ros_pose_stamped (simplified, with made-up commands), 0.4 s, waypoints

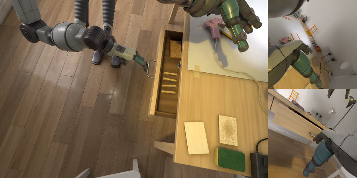R 376 343 1, 8 39 -92, 20 90 40, 119, tips 21 -14 152, 30 131 153, 6 130 155. L 438 664 397, 57 76 -32, 82 -49 29, 119, tips 21 13 152, 30 -130 154, 6 -130 154. Camera 761 396 723, -32 -4 -95, -17 99 1
right_pose: {position: {x: 0.3759, y: 0.3425, z: 0.0006}, orientation: {x: 0.108, y: 0.973, z: 0.202, w: 0.021}}
right_gripper: {position: 0.1190}
right_thumb: {thumb_x: 0.0214, thumb_y: -0.0138, thumb_z: 0.1519}
right_index: {index_x: 0.0297, index_y: 0.1308, index_z: 0.1531}
right_middle: {middle_x: 0.0062, middle_y: 0.1295, middle_z: 0.1547}
left_pose: {position: {x: 0.4381, y: 0.6636, z: 0.3966}, orientation: {x: -0.661, y: -0.473, z: -0.556, w: 0.175}}
left_gripper: {position: 0.1190}
left_thumb: {thumb_x: 0.0213, thumb_y: 0.0135, thumb_z: 0.1519}
left_index: {index_x: 0.0300, index_y: -0.1295, index_z: 0.1536}
left_middle: {middle_x: 0.0058, middle_y: -0.1301, middle_z: 0.1545}

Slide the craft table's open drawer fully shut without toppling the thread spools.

right_pose: {position: {x: 0.3766, y: 0.3995, z: -0.0017}, orientation: {x: 0.105, y: 0.973, z: 0.207, w: 0.021}}
right_thumb: {thumb_x: 0.0212, thumb_y: -0.0135, thumb_z: 0.1519}
right_index: {index_x: 0.0297, index_y: 0.1298, index_z: 0.1531}
right_middle: {middle_x: 0.0062, middle_y: 0.1368, middle_z: 0.1532}
left_pose: {position: {x: 0.4385, y: 0.6644, z: 0.3959}, orientation: {x: -0.661, y: -0.473, z: -0.556, w: 0.175}}
